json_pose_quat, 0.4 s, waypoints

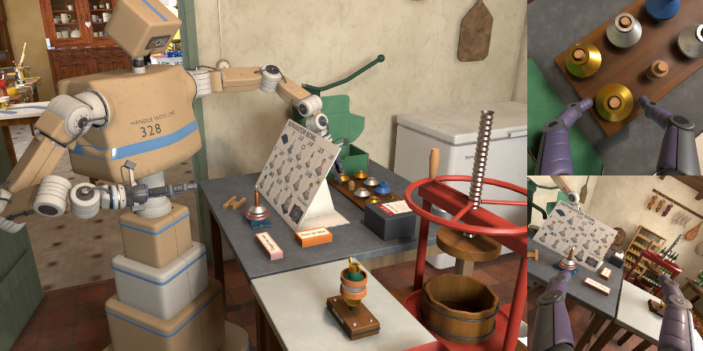R 358 -232 1062, 55 83 -9, 78 -47 41, 126, tips 0 -74 146, 0 74 147. L 504 530 855, 41 9 -91, 22 -98 0, 67, tips 0 42 146, 0 -41 147. Base. Camera 1073 -1030 1492, -48 80 -36, 87 50 -3
{"right": {"position": [0.358, -0.232, 1.062], "rotation": [0.187, -0.561, -0.479, -0.649], "gripper": 0.126, "thumb": [0.000, -0.074, 0.146], "index": [0.000, 0.074, 0.147]}, "left": {"position": [0.504, 0.530, 0.855], "rotation": [0.023, -0.971, -0.106, -0.215], "gripper": 0.067, "thumb": [0.000, 0.042, 0.146], "index": [0.000, -0.041, 0.147]}, "base": [0.000, 0.000, 0.000]}

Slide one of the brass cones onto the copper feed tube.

{"right": {"position": [0.357, -0.232, 1.062], "rotation": [0.188, -0.561, -0.478, -0.650]}, "left": {"position": [0.504, 0.530, 0.851], "rotation": [0.023, -0.970, -0.106, -0.216], "gripper": 0.058, "thumb": [0.000, 0.038, 0.146], "index": [0.000, -0.037, 0.147]}}
